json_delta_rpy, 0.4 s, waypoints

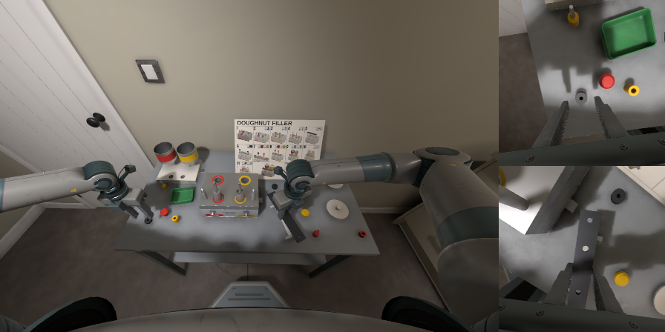R 431 -146 65, 0 0 -100, 43 -90 0, 37. L 427 432 63, -1 0 -100, -2 -100 0, 52. Base. Head 0 49. Camera 133 1 703, 66 0 -75, 0 -100 0

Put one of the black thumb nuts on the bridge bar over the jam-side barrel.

{"right": {"position": {"x": 39.3, "y": 63.8, "z": 141.9}, "rotation": {"roll": 0.0, "pitch": 0.1, "yaw": 29.7}, "grip": 0.00}, "left": {"position": {"x": -0.1, "y": 0.1, "z": 0.0}}, "base": {"forward": -0.1, "left": -0.1, "turn_left": 0.0}, "head": {"pan": -0.1, "tilt": -0.1}}
